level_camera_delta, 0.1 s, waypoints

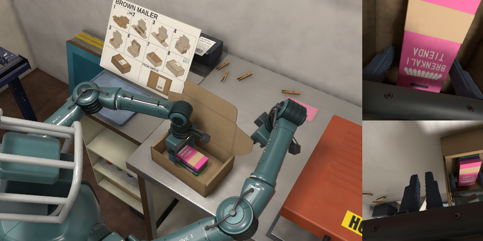R 226 876 707, -24 91 34, -67 10 -74, 10. L -1 1024 755, 1 100 0, -64 1 -77, 84. Base. Camera 1041, 0 75 66, 100 0 0

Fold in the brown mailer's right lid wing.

R490500490500500499534 L500518500500500501500 B500500500
